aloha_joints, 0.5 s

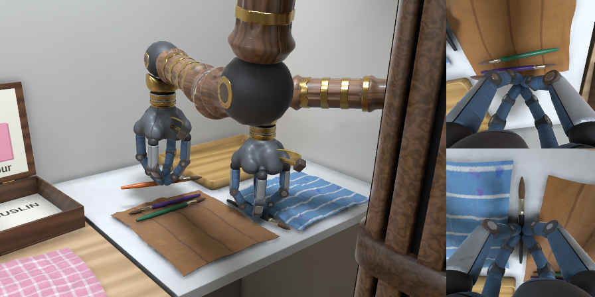R joints -14 -14 -16 98 -4 -85 -19, 364 -37 18, 0 0 -100, 65 76 0, 8, tips 0 -12 176, 15 4 176, 3 15 176, -12 -3 175. L joints -51 3 37 91 -2 -93 -41, 542 111 75, 1 1 -100, -57 82 0, 5, tips 0 12 175, 13 6 176, -2 -13 176, -13 -4 176. Torso joints 623. Camera -353 691 516, 72 -62 -32, -64 -77 3
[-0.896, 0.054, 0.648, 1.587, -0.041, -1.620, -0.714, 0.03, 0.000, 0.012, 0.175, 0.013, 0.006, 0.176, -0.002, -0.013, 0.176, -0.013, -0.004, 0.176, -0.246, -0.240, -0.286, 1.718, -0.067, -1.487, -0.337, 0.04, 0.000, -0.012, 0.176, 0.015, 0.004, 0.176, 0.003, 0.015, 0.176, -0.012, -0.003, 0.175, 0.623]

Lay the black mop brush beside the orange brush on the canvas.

[-0.946, -0.109, 0.566, 1.665, 0.059, -1.566, -0.449, 0.00, 0.000, -0.004, 0.163, -0.015, 0.000, 0.155, 0.000, 0.015, 0.154, 0.015, 0.000, 0.155, -0.245, -0.249, -0.282, 1.770, -0.068, -1.530, -0.344, 0.00, 0.000, 0.005, 0.163, -0.015, 0.000, 0.155, 0.000, -0.013, 0.156, 0.015, 0.000, 0.155, 0.623]
